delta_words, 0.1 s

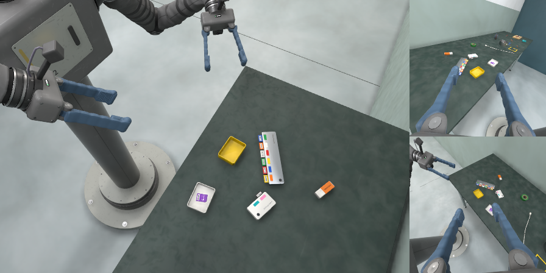R -193 520 344, 66 71 23, 48 -16 -86, 73. L 49 703 629, 16 33 -93, -99 1 -16, 94. Camera 897, -2 88 48, 100 2 0

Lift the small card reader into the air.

R right 19 down 14 near 15 tipaway 5 cw 6 tipleft 1 close 40 L right 18 down 18 near 66 tipaway 9 ccw 6 tipleft 4
